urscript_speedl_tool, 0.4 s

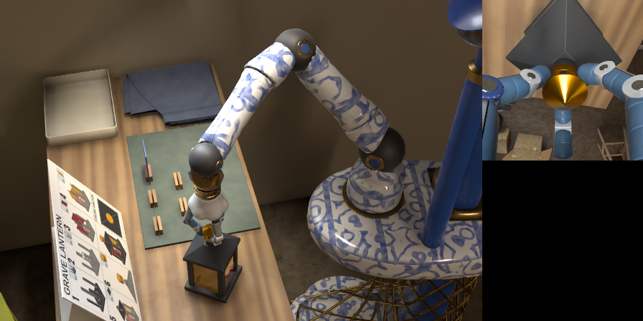R -84 1360 1058, 0 100 1, 100 1 -9, 30, tips 0 -20 146, 21 12 147, -21 13 146. Base. Camera 2384, -1 73 69, 100 1 0

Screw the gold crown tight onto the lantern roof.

speedl(in_tool([0.002, 0.004, 0.005, -0.01, 0.01, 1.29]), a=5)
rq_move(228)
set_thumb([0.000, 0.000, 0.000])
set_index([0.000, 0.000, 0.000])
set_middle([0.000, 0.000, 0.000])
set_base([0.000, 0.000, 0.000])
